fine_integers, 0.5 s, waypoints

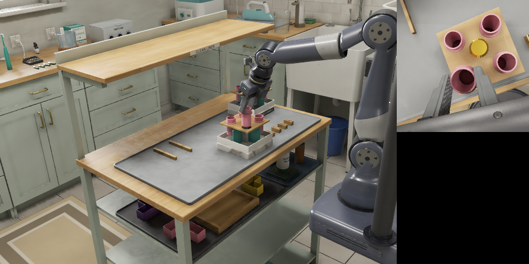R 474 66 191, 42 -3 -91, -7 -100 0, 32. Base. Camera -414 1158 761, 65 -63 -42, -71 -70 -5
47444,6617,19107,30504,-1134,6724,3239,0,0,0

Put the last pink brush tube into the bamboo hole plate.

47437,6587,17350,30467,-1248,6624,2658,-7,0,1
